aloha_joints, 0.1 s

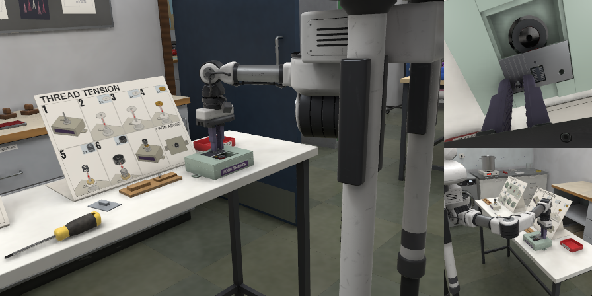R joints 75 92 -86 100 -88 93 -144, 711 -217 908, 1 0 -100, 19 98 0, 15. Torso joints 617. Camera -114 725 1259, 63 -73 -28, -77 -63 -7
[1.302, 1.598, -1.506, 1.740, -1.539, 1.625, -2.509, 0.13, 0.617]

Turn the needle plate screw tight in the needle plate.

[1.299, 1.571, -1.484, 1.739, -1.561, 1.652, -2.508, 0.00, 0.617]
